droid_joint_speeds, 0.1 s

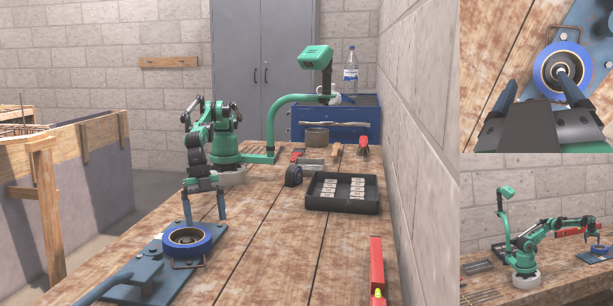R joints -10 70 98 10 73 -32, 527 122 78, 27 22 -94, 64 -77 0, 69. Camera 1389 452 446, -93 -29 -23, -29 96 -2

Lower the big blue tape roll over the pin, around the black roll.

[0.00, -0.83, 0.02, 0.00, 0.00, 0.00, 0.00]
